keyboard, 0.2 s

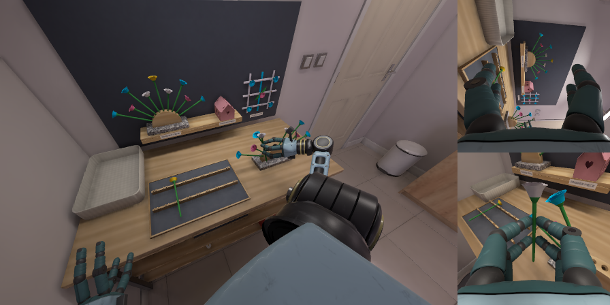R 162 454 512, -86 35 37, 42 8 90, 3, tips 19 -9 131, 19 10 131, -19 10 131, -19 -10 131. L -302 455 101, -33 -6 94, -4 -100 -8, 112, tips 19 66 131, 19 -66 131, -19 -66 131, -19 66 131. Base. Head -47 43. Camera 652, 0 69 73, 100 0 0

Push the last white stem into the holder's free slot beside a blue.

R> d34 r2 w21 i7 e4 j1 x3
